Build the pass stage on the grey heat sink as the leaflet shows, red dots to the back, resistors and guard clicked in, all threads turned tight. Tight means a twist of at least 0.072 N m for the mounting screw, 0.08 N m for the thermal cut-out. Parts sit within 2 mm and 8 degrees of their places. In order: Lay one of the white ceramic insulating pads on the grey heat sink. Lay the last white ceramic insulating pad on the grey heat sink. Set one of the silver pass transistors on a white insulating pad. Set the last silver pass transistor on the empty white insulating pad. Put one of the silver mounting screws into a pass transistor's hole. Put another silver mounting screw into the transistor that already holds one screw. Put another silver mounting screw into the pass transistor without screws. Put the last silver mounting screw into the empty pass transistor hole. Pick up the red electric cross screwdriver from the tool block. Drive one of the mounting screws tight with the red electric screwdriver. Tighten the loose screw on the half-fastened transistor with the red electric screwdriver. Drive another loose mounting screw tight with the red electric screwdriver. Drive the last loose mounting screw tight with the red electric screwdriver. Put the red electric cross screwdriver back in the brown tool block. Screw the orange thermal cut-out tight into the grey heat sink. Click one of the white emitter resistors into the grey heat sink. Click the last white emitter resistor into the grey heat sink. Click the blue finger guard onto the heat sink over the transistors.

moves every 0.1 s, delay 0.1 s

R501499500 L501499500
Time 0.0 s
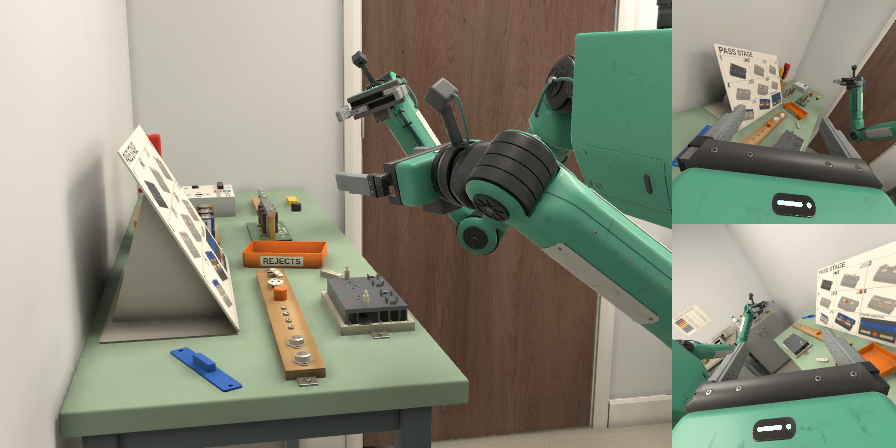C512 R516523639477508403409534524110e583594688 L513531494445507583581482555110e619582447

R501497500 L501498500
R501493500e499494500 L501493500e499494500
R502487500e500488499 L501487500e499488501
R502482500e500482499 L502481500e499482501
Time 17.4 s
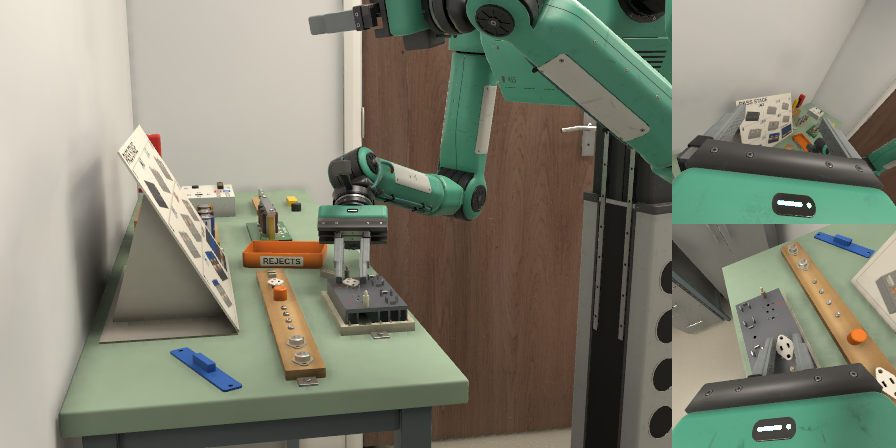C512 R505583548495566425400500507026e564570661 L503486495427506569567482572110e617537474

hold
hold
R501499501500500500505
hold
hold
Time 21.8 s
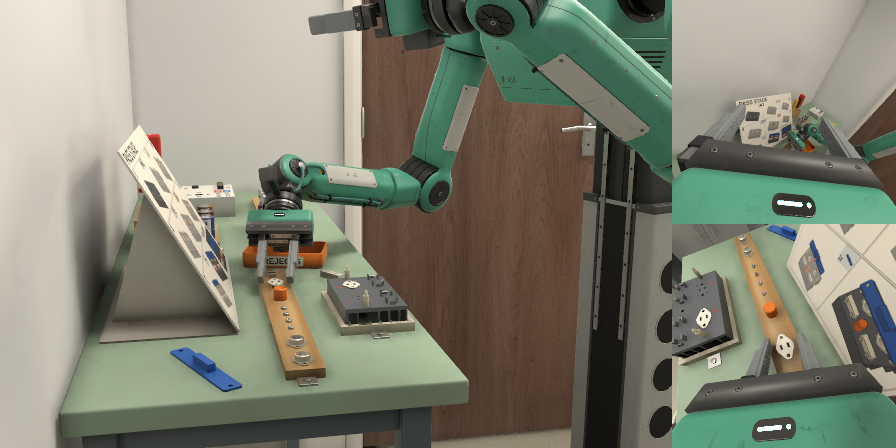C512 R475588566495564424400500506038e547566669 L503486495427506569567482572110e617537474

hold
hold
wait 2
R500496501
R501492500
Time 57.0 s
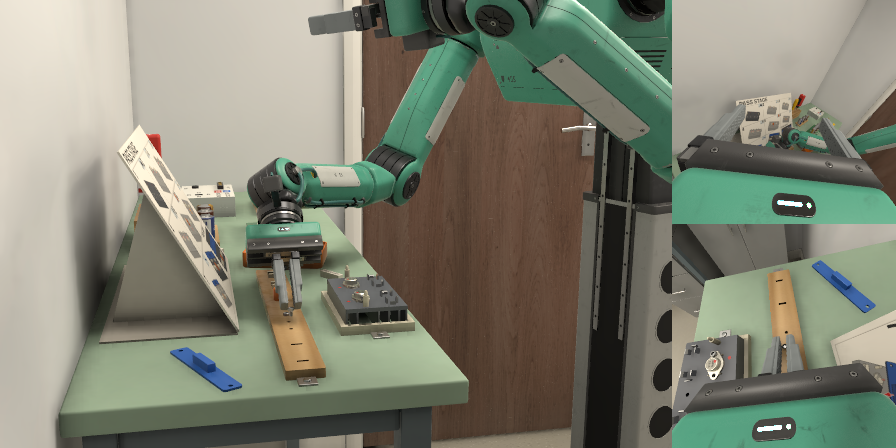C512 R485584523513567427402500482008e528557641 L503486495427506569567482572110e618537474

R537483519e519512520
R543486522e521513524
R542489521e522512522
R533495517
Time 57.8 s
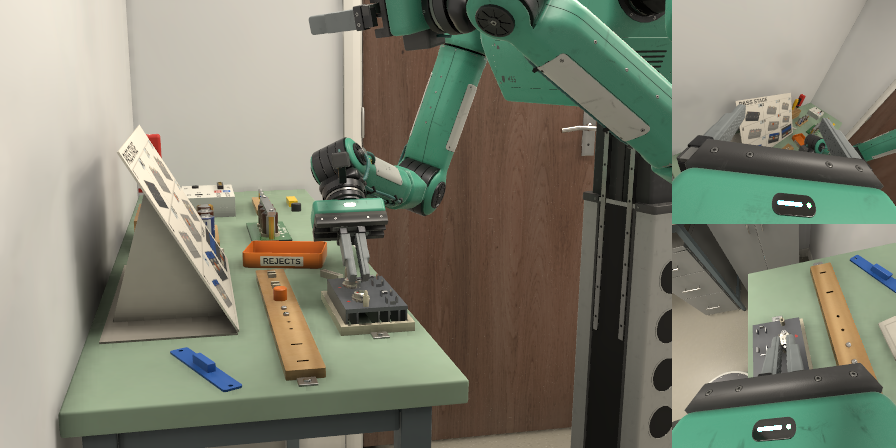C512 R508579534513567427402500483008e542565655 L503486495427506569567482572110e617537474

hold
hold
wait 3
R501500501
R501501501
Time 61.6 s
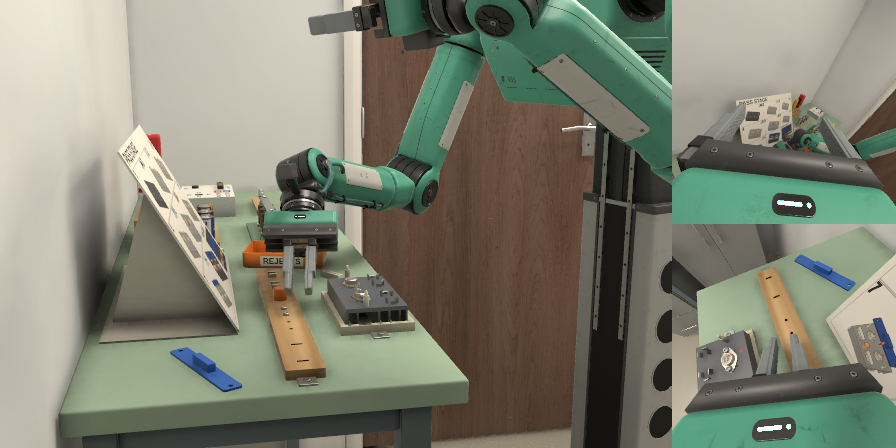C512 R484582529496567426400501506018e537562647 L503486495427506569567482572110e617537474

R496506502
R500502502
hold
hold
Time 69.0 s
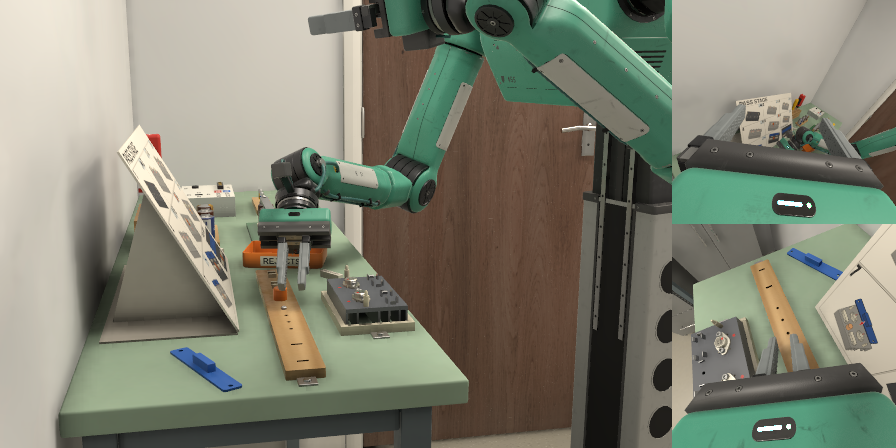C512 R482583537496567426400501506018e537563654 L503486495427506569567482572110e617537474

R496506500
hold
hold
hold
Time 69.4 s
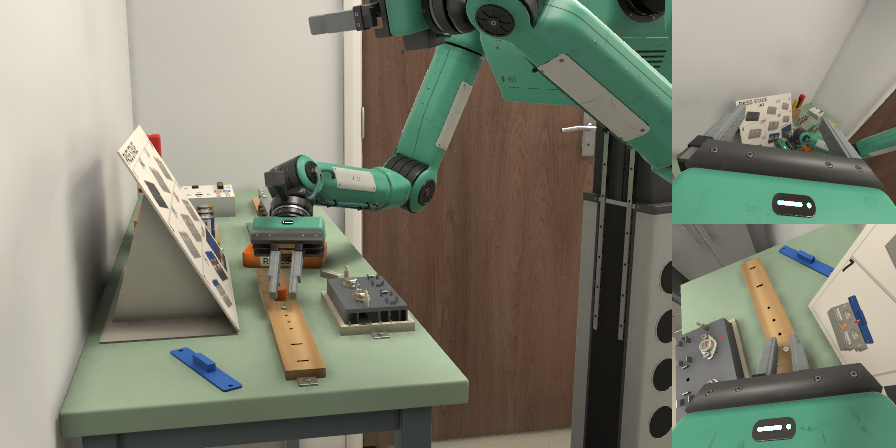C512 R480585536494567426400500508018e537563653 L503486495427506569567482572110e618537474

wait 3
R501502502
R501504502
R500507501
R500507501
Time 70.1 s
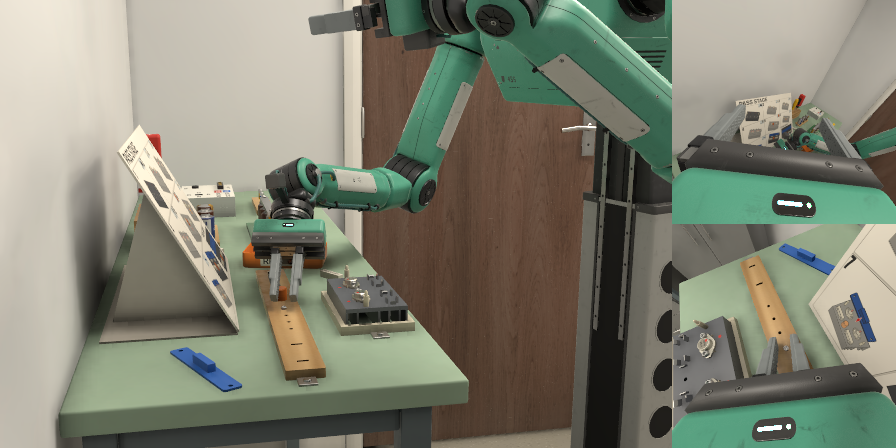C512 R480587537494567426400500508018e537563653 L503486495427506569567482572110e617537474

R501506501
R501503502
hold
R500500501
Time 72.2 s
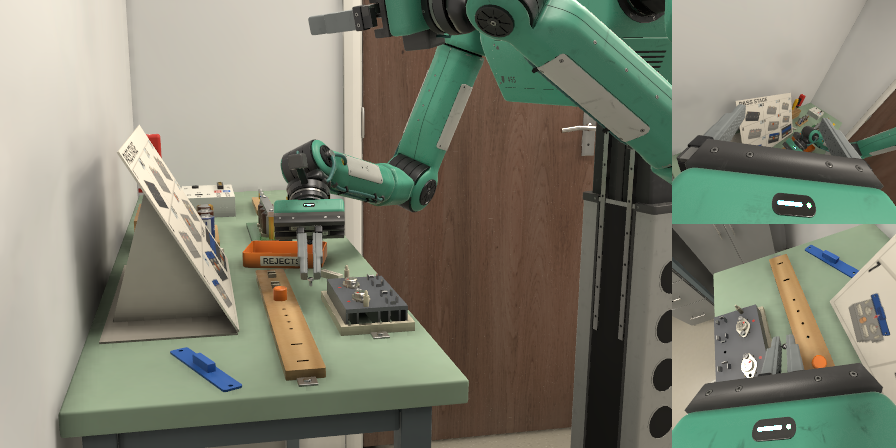C512 R493579544504567426400500494008e538564660 L503486495427506569567482572110e617537474

R533495521500491500500
R522500514500494500500
R512504507
R504504503e504501500
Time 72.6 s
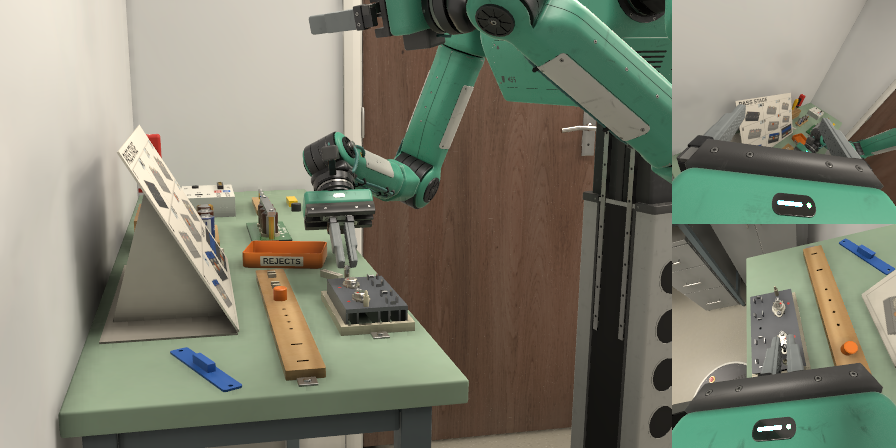C512 R505578552513567427402500482008e541564671 L503486495427506569567482572110e617537474

hold
hold
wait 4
R500500501
R500502501
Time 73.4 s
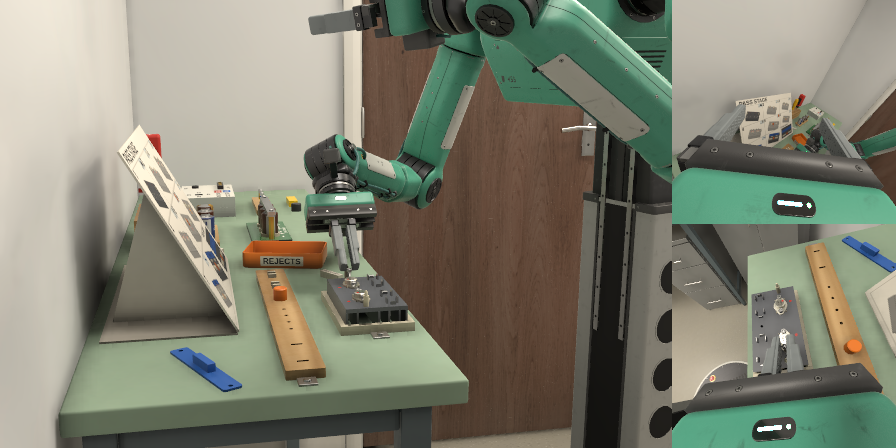C512 R505579552513567427402500482008e542564671 L503486495427506569567482572110e617537474

R500503501
R501503501
R501503501
R501503501
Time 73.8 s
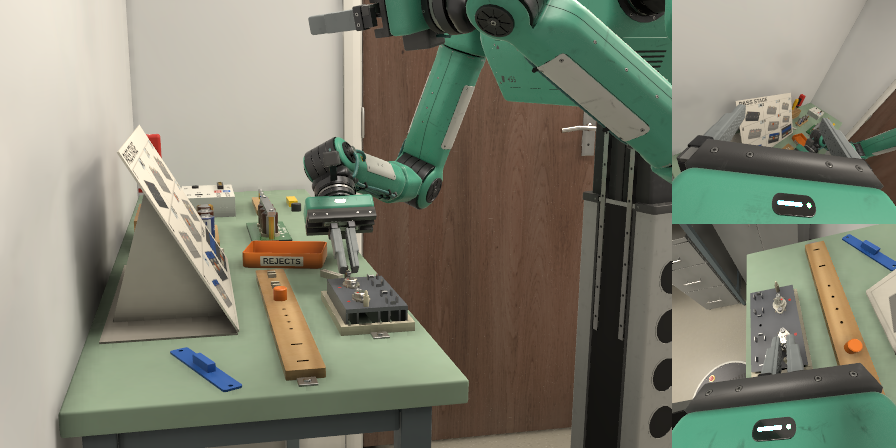C512 R505580552513567427402500482008e542564671 L503486495427506569567482572110e617537474

R500503501
R500502501
R500501501
hold
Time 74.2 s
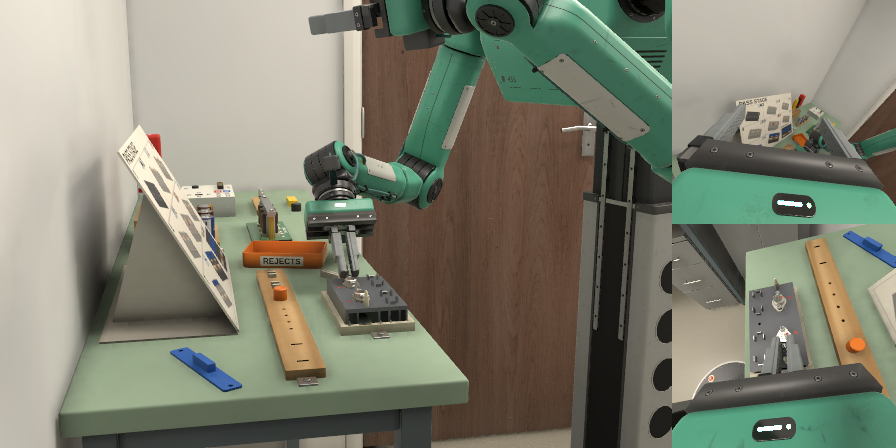C512 R505582552513567427402500482009e543565671 L503486495427506569567482572110e617537474

hold
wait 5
R500499501500500500506
hold
hold
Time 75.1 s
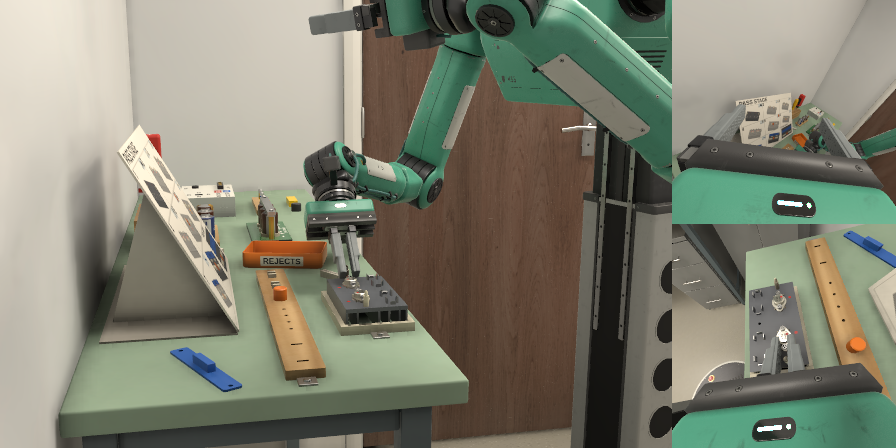C512 R505582552513567427402500482014e543564671 L503486495427506569567482572110e617537474

hold
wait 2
R501495501 L502500498498499499500
R500490502499500500540 L504501495495498497500
R497483506500499500540 L506501491491496494500
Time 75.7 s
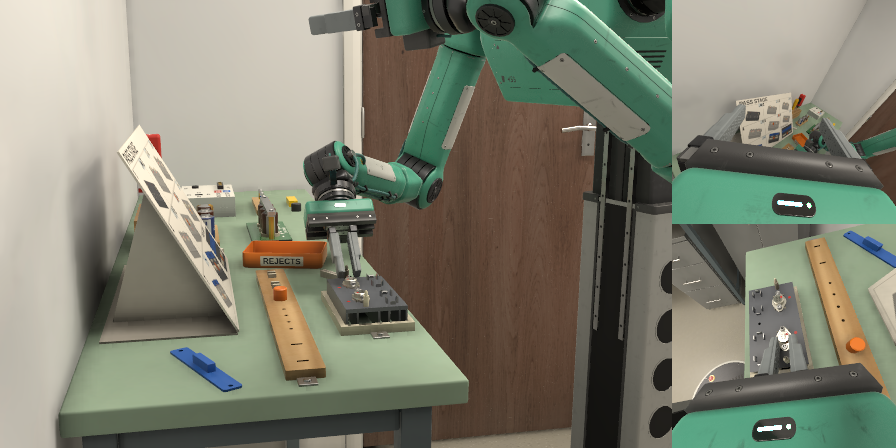C512 R505581552513567427402500482014e543564671 L503487494427508568566482573110e618537473

R492477511502497500540 L507502488488495491500
R483473521504492501525 L507502486487495490500
R475472532506487502500 L507503485486495489500
R470475539507484502500e457477512 L507503486486494489500
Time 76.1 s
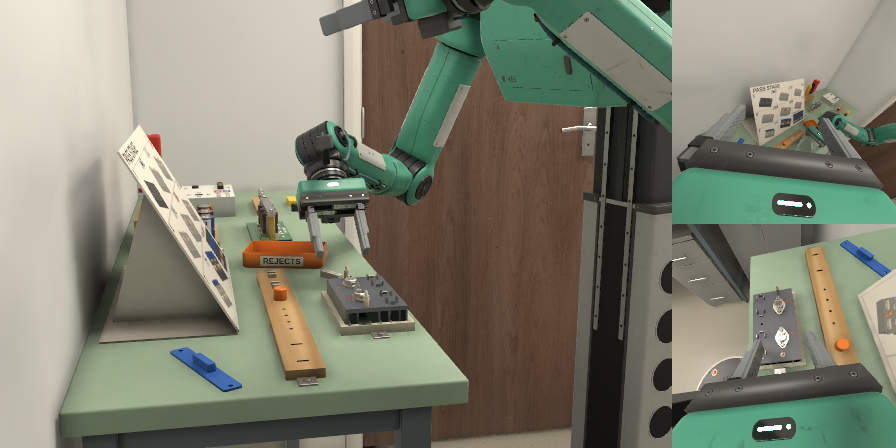C512 R500571558518570431403500474062e531559675 L506488488425529559559488580110e623525464

R468478541508483503500e460475511 L508503486487494489500
R468480542508483503500e462474511 L509503485487494488500
R467481542508483504500e465472511 L510502484488494488500
R467483542507483505500e468472511 L509502486489495489500
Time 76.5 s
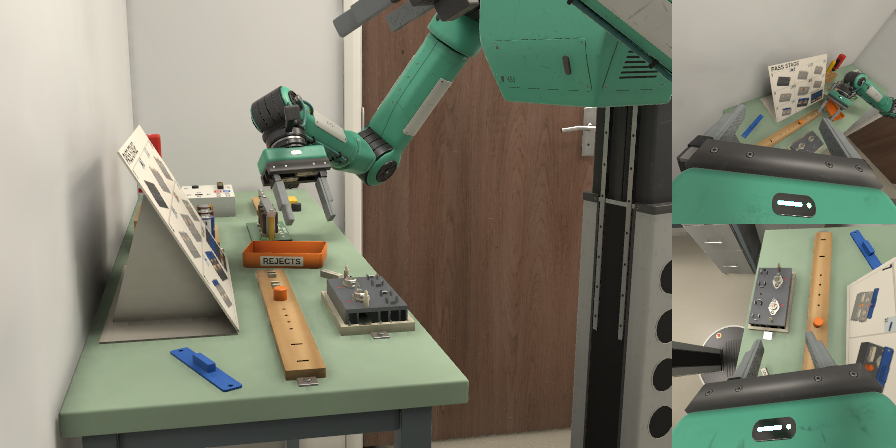C512 R488563573529577444411500454062e518551679 L508490482426549547551495586110e625517459

R466483542507483505500e470472510 L508501488491496491500
R466484542507483505500e469466514 L507500490494497494500
R466484542506484506500e468459519 L506499492
R466483543506484507500e469453523 L504499495499500499500
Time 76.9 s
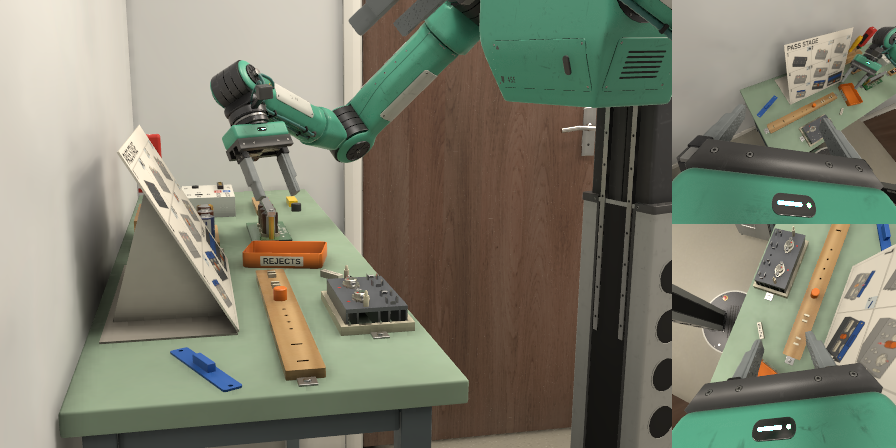C512 R472555593536586463427500431062e502533688 L512491476431564534545500590110e626509455

R466483542506483507500e471451522
R465483542505483507500e476452519 L501499501
R464483542505484507500e482459515
R465483541504484508500e486463512
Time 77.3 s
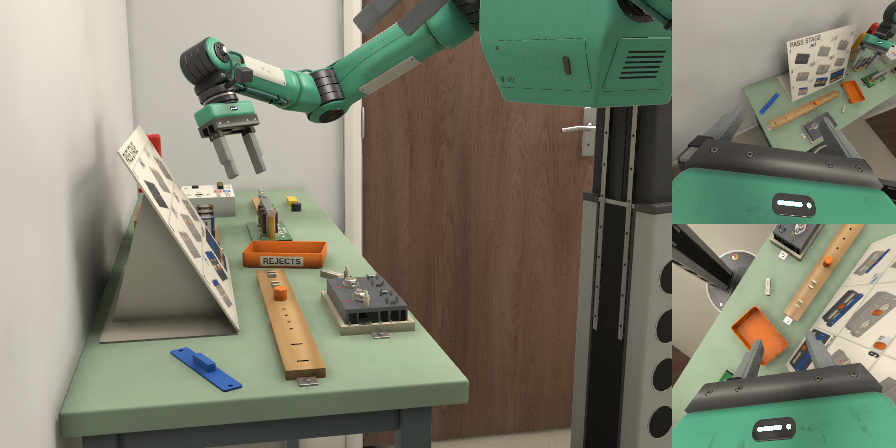C512 R459550609534591477444500417062e494518696 L512491474432565534545500589110e626509455

R465483541504483509500e489466511
R465483541503483509500e492471509
R465483541503484509500e493471509
R464483541503484509500e494472508
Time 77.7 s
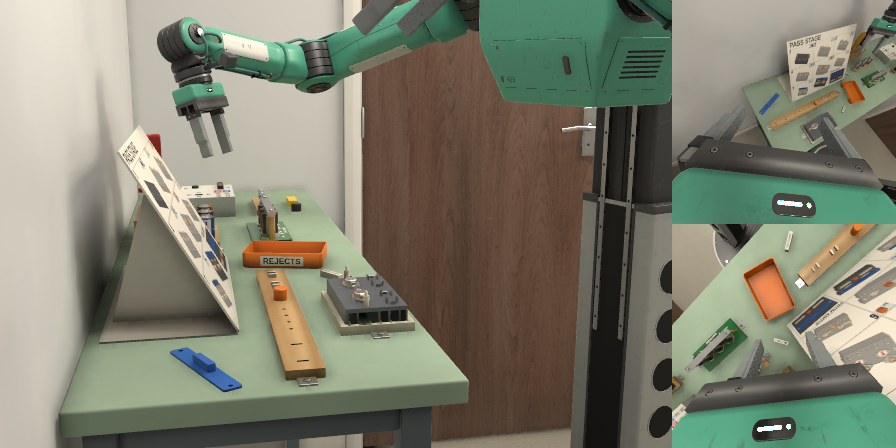C512 R442542628526596491469500405062e489500703 L512491475432565534545500589110e627509455

R464483541502483509500e496479506
R464483540501483509500
R464483540501483509500
R464483539500483509500
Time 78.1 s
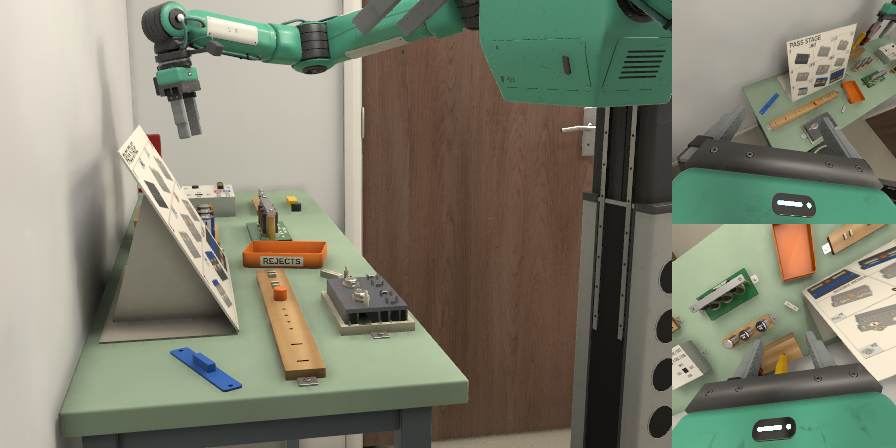C512 R428536643516599498490500401062e489494706 L512491475432565534545500589110e627509455

R464484539500484509500
R464486540500486509500
R465490539499488507500
R471499532499493504500
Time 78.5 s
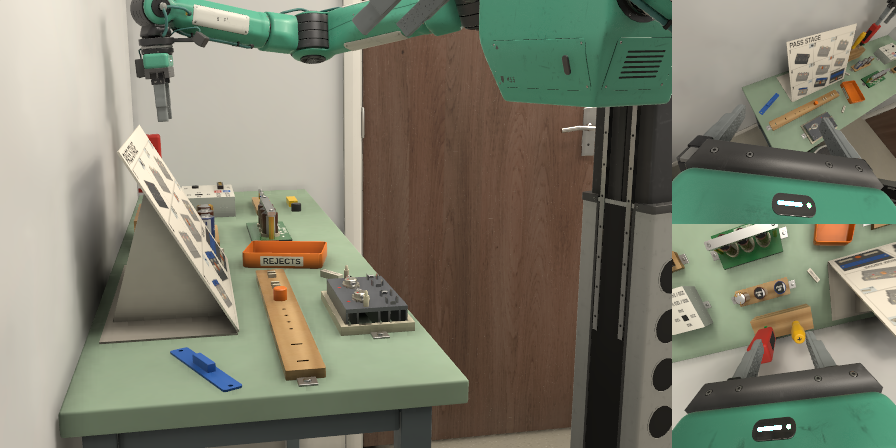C512 R412529661504600501513500401062e489488709 L512491475432565534545500589110e627509455

R479506524500497502500
R489510512
R497509504
R501505500
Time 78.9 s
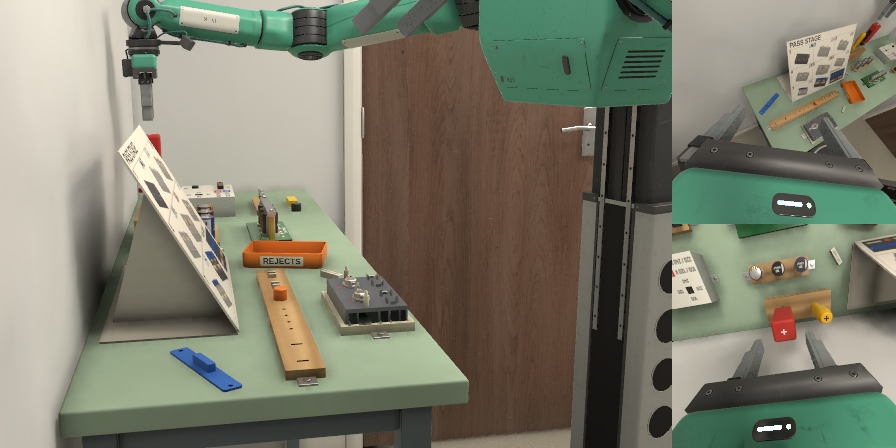C512 R402532671501600500520500402062e488487707 L512491475432565534545500589110e626509455

R502501500
hold
hold
hold
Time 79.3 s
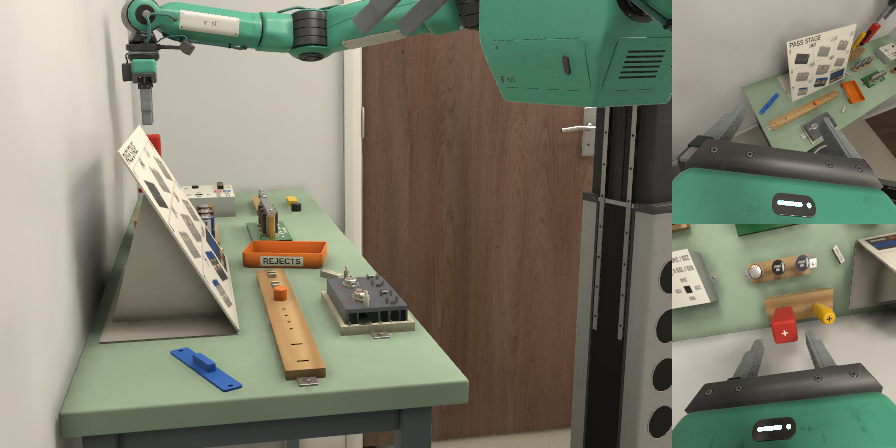C512 R402533671501600500520500402062e488487707 L512491475432565534545500589110e627509455

hold
R502499499 L502499500
R502499498
hold
L502499501
hold
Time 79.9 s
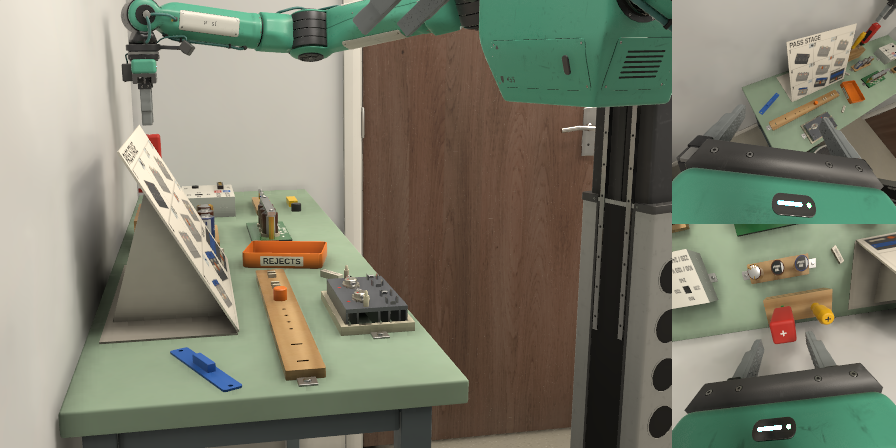C512 R402533671501600500520500402062e488488707 L512491475432565534545500589110e627509455

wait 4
R503503500500501500500
R503509501
R503518501500501500500
R503525501
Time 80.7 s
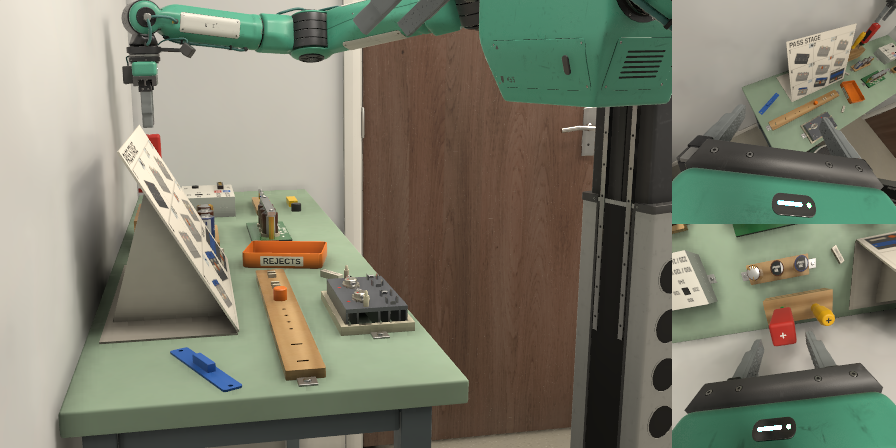C512 R403535671501600500519500402062e488488708 L512491475432565534545500589110e627509455

R502530500500501500500
R501530500
R502525500
R502517501500500501500
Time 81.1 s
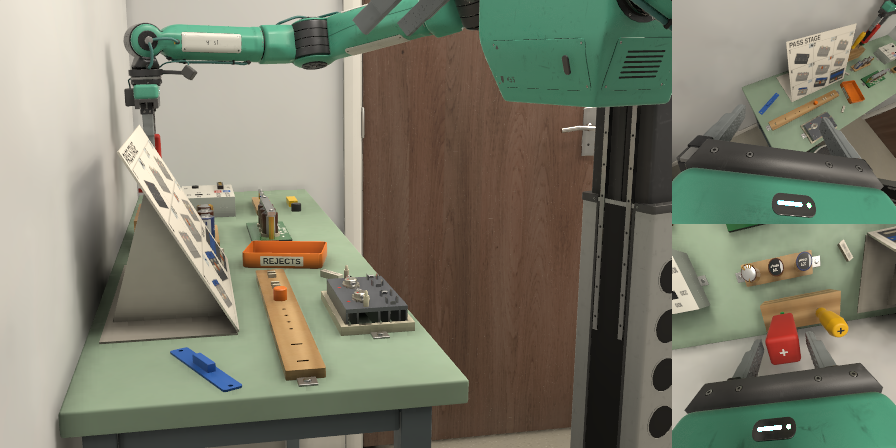C512 R403549671501600500518500402062e489493707 L512491475432565534545500589110e627509455

R502508500 L502499500
R501502500
hold
hold
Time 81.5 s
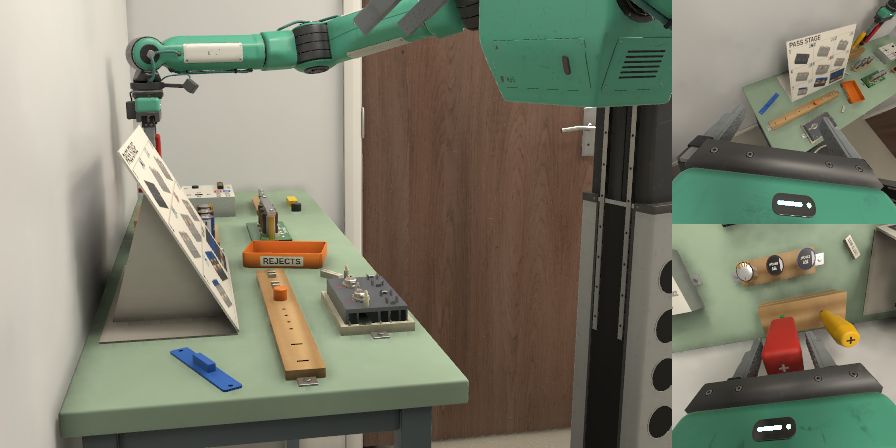C512 R403552671500600500518500402062e489494707 L512490475432565534545500589110e627508455

R502499500500500500460
R502498500500500500460
R501498501500500500460
R501498500500500500490
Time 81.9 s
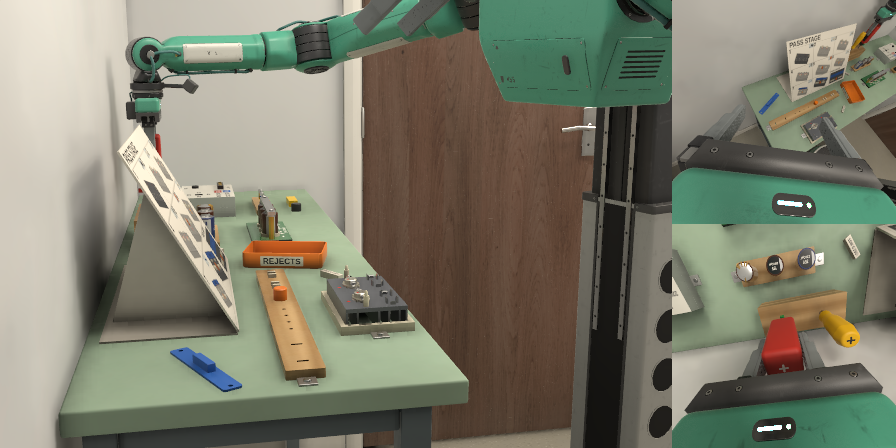C512 R403552671500600500518500402041e489494707 L512491475432565534545500589110e627509455

R501498500500500500490
R502498500500500500490
hold
hold
hold
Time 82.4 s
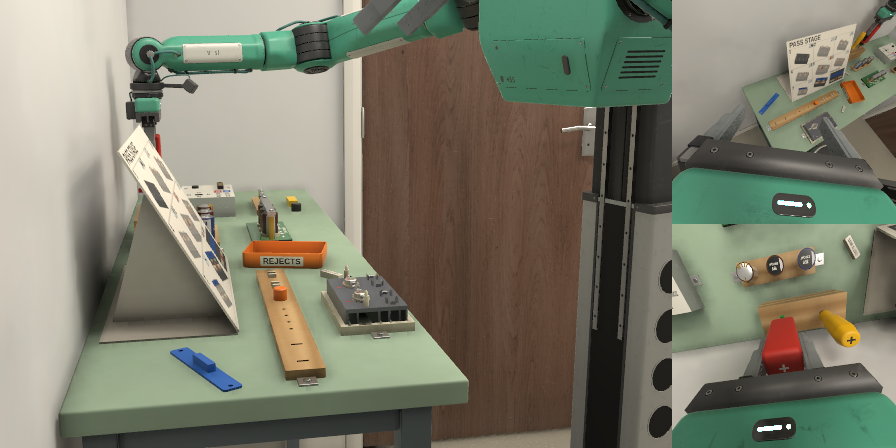C512 R403552671501600500518500402042e489494707 L512491475432565534545500589110e627508455

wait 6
R502490500
R502481500
R501471500
R501464500
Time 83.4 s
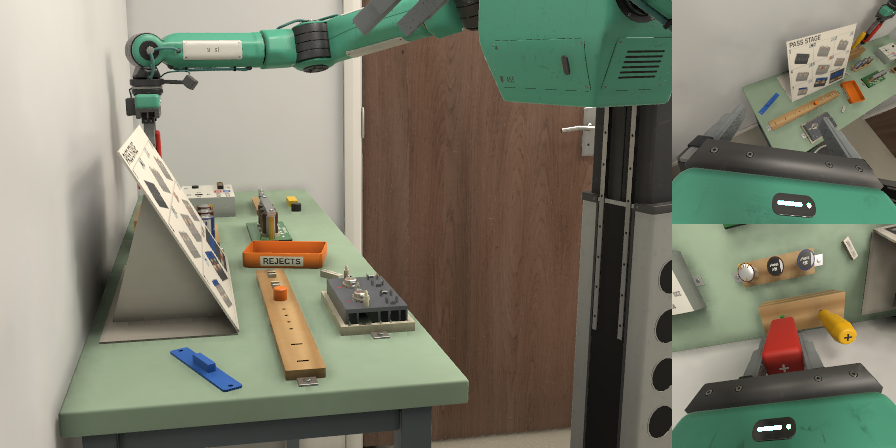C512 R403549671501600500518500402042e489493708 L512491475432565534545500589110e627508455

R502462500
R502462499
R505458495
R511455489
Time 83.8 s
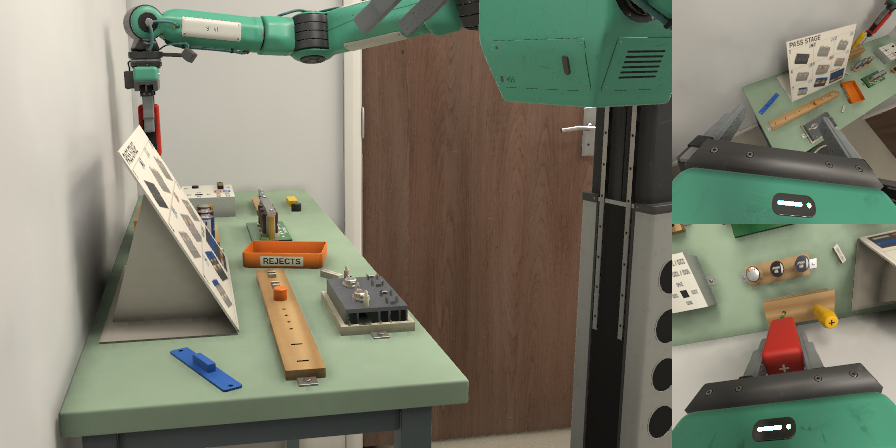C512 R403535671501600500518500402042e489488708 L512491475432565534545500589110e627508455

R520459478
R528468470
R533479464
R536487461
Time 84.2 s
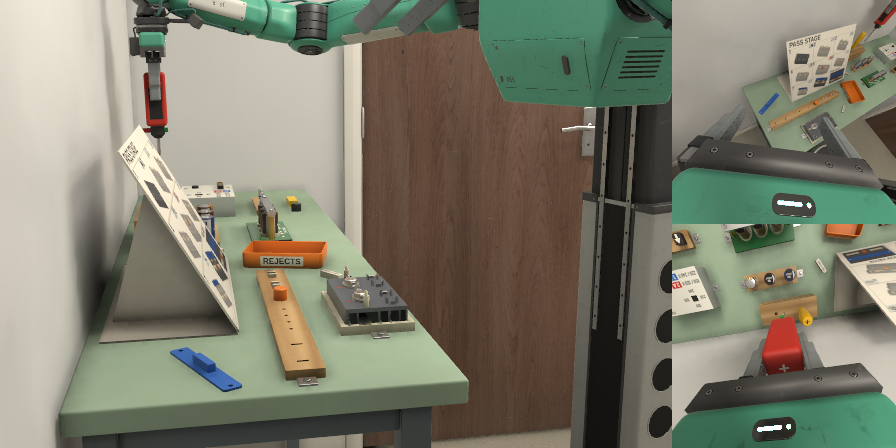C512 R410519663500600501518500402042e489484710 L512491475432565534545500589110e627508455

R537494459
R537499459e497500495
R537502459e496501493
R537504459e495504490
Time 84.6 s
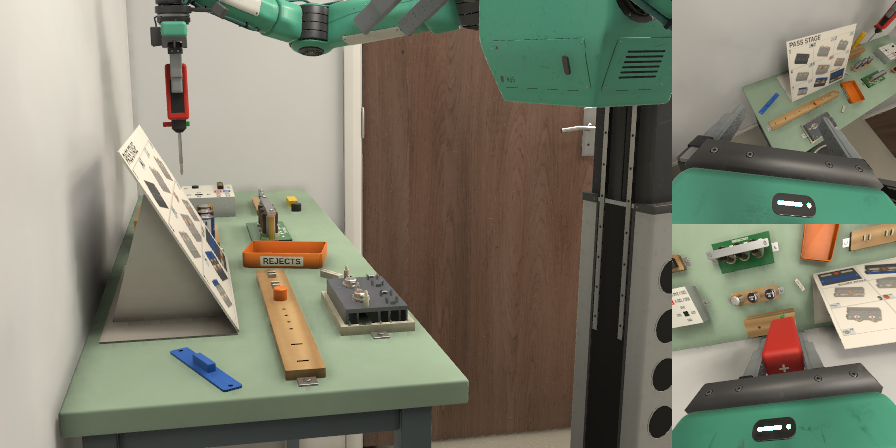C512 R425516646500600501518501402042e489484710 L512491475432565534545500589110e627508455

R537505458
R537505459
R537505459e492503483
R537505460e491496483
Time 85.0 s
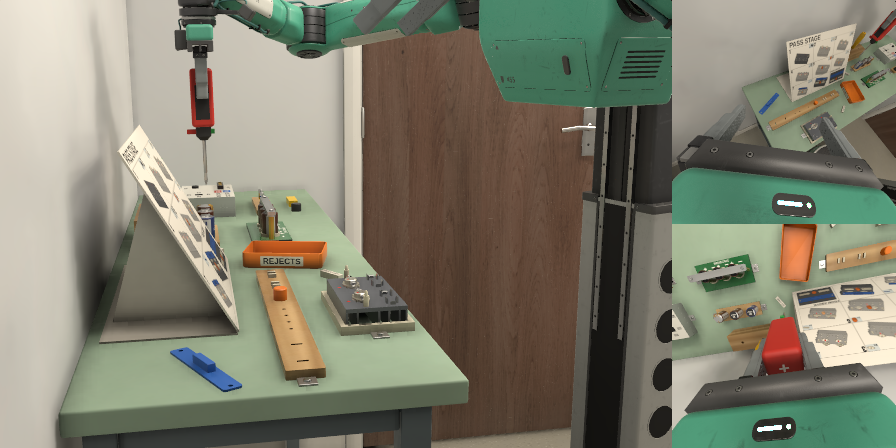C512 R440518628500600500518500402042e487486706 L512491475432565534545500589110e627509455

R537504460
R537504461
R537505460
R536505460e489498471
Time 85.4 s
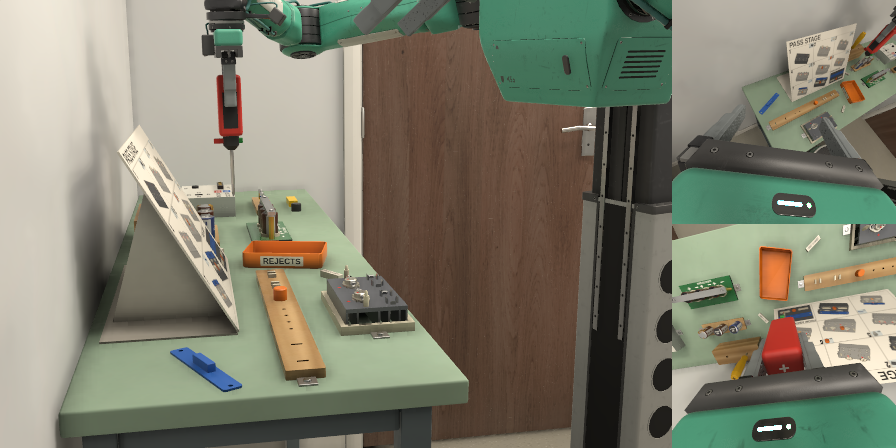C512 R455521611500600500518500402042e483486698 L512491475432565534545500589110e627508455

R536504460e489495469
R537503461e490500465
R537504461
R536504461
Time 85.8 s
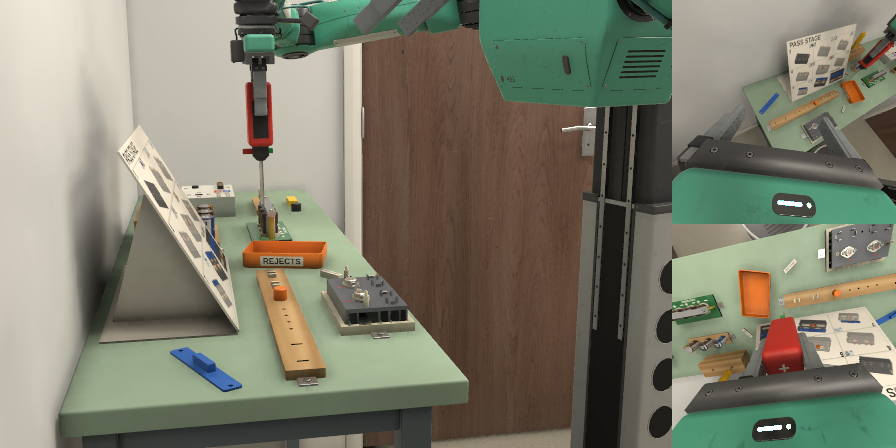C512 R470523594500600500518500402042e478486685 L512491475432565534545500589110e627508455

R536504461e494500459
R537505461e494491458
R537505461
R537506461
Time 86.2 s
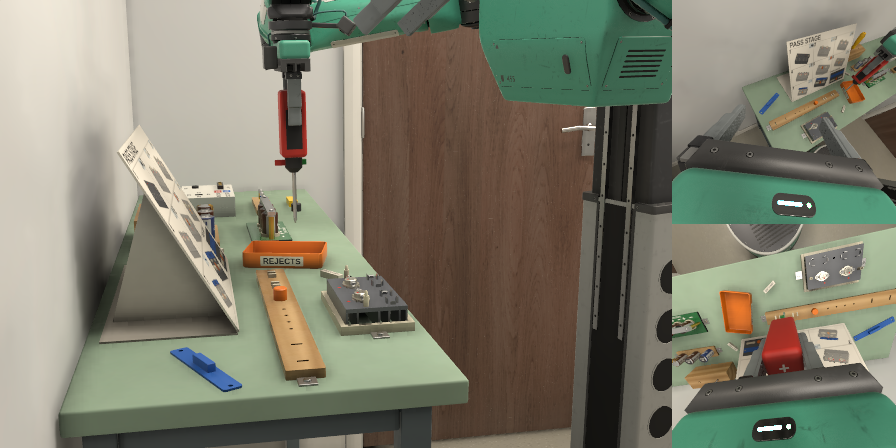C512 R485526576500600500518500402042e475486668 L512491474432565534545500589110e627508455

R536508462
R533512464
R528516471
R521518479
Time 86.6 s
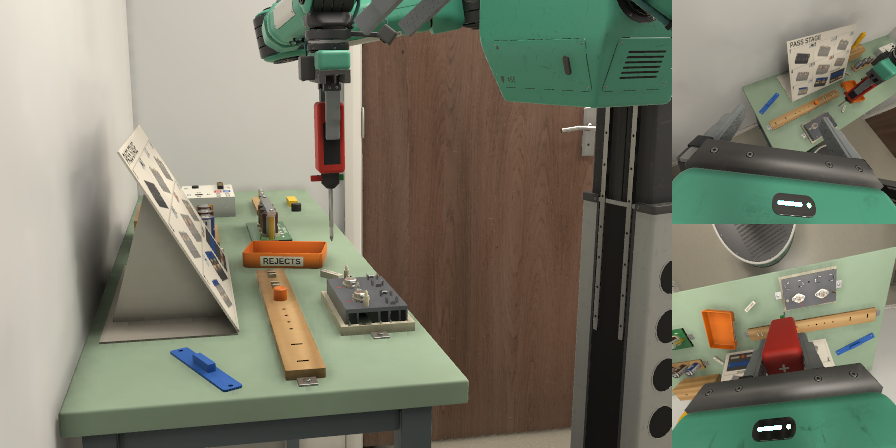C512 R500531559500600500518500402042e476489649 L512491474432565534545500589110e627508455

R512516489
R505511497
R501505502500500500500
hold
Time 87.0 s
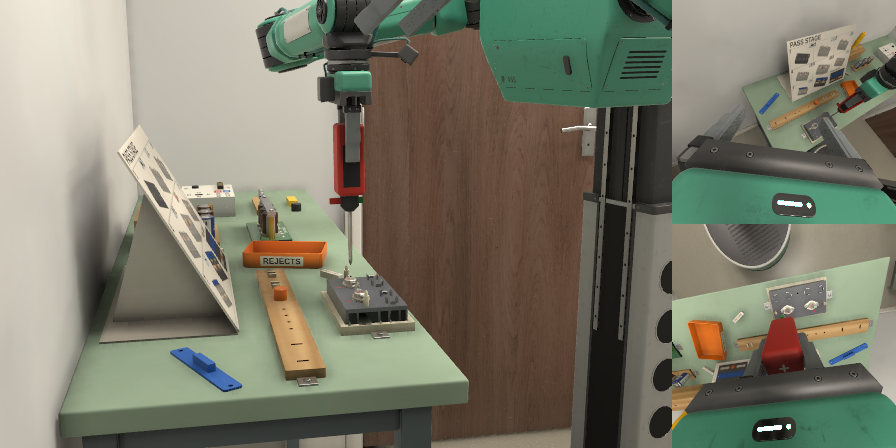C512 R506538553500600500518500402042e478493641 L512491474432564534545500589110e627508455

hold
hold
hold
hold
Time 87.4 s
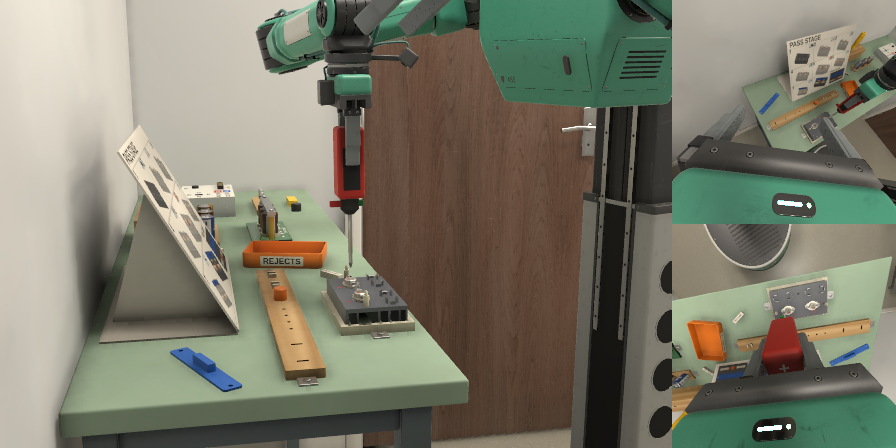C512 R506538553500600500518500402042e478493641 L512491474432564534545500589110e627509455

R499498503
hold
hold
hold
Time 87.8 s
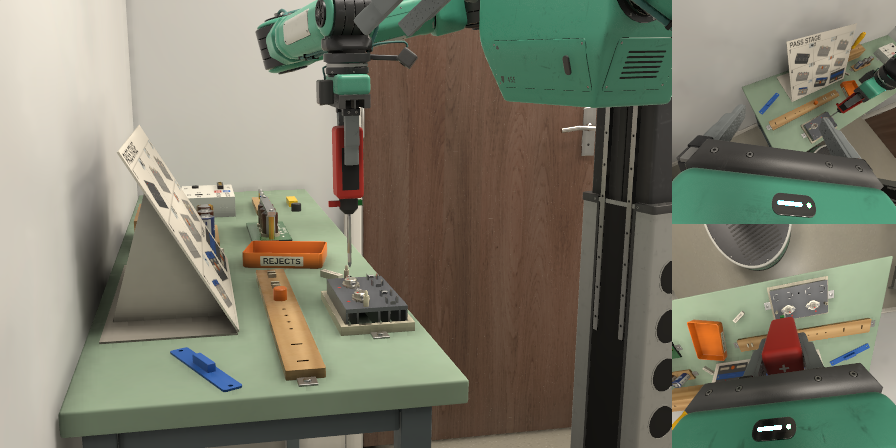C512 R505538553500600500518500402042e478493642 L512491474432564534545500589110e627509455

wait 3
R500502502
R500505503
R500507503
R499506503
R500505502
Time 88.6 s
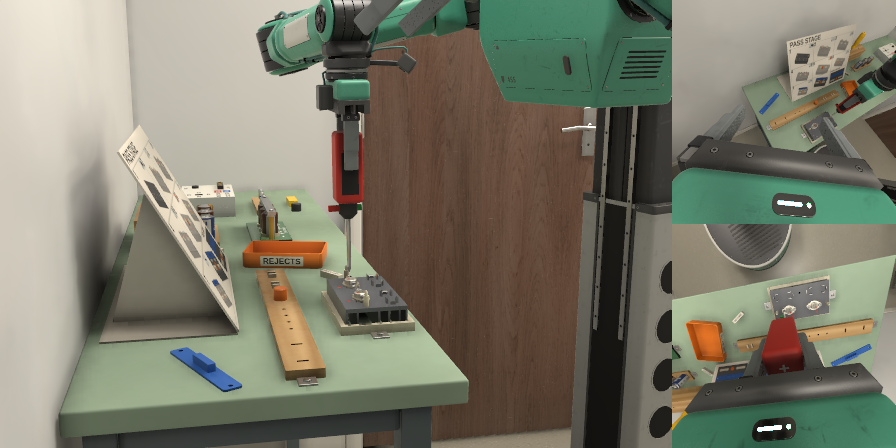C512 R505541554500600500518500402042e478494642 L512491474432565534545500589110e627509455

R500503502
R501502501
R500502502
R500504502
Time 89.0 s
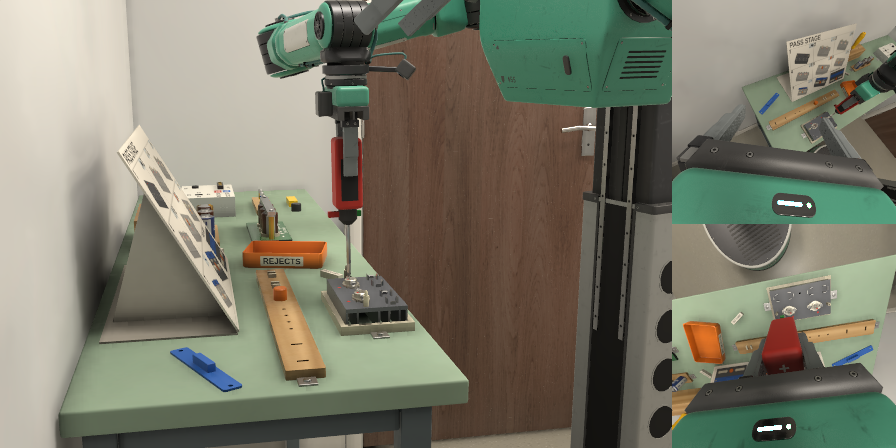C512 R505543554500600500518500402042e478495643 L513491474432564534545500589110e627508455

R500506502
hold
hold
hold
